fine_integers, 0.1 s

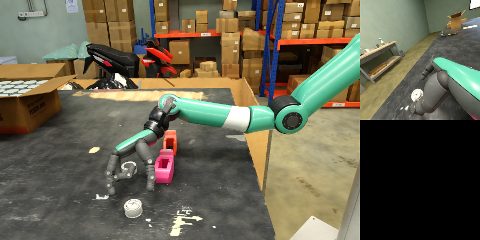R 793 -346 63, 41 61 -68, 83 -56 0, 54, tips 21 7 153, 21 109 155, 8 54 93. Camera 1040 174 508, -58 -70 -42, -76 65 -4
79317,-34618,6317,-22785,-12077,-9898,5400,2100,706,15331,2110,10858,15506,847,5434,9250

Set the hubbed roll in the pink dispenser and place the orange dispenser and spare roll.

79479,-34255,5596,-22786,-12062,-9908,5208,2100,1006,15331,2113,10874,15506,848,5436,9262
